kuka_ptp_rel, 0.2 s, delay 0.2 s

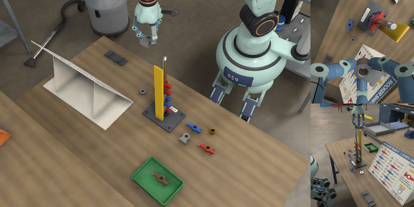R joints 39 7 84 6 80 -33, 363 -275 406, 0 -1 -100, 99 -12 0, 25, tips 0 -19 146, 18 10 147, -19 11 146. Torso joints 205. Base. Camera 1076 217 1171, -49 -33 -80, -53 85 -2

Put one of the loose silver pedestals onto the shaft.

PTP_REL {A1 -3.81, A2 -1.37, A3 2.66, A4 -0.54, A5 -1.69, A6 3.71}
GRIP(9.8)
